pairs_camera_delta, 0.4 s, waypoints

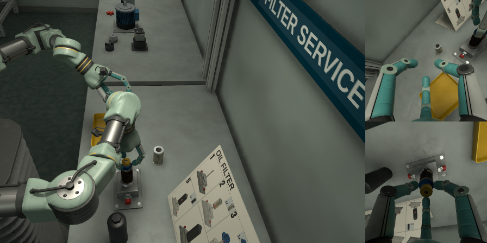R -186 129 957, -10 73 68, 58 -51 64, 37, tips 0 -27 146, 23 13 147, -23 14 146. L -218 -87 1049, 69 62 38, -19 66 -73, 41, tips 0 29 146, 25 -15 146, -25 -15 146. Base. Camera 931, 10 -72 -68

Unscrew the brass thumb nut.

R: position x=-1 y=+0 z=+1 rotation rx=-2.0 ry=+15.0 rz=+13.7 grip=-1 thumb thumb_x=+0 thumb_y=+0 thumb_z=+0 index index_x=+1 index_y=+0 index_z=+0 middle middle_x=+0 middle_y=+0 middle_z=+0 | L: position x=+0 y=+0 z=+0 rotation rx=+0.1 ry=+0.0 rz=+0.0 grip=+1 index index_x=+0 index_y=+0 index_z=+0 middle middle_x=+0 middle_y=+0 middle_z=+0
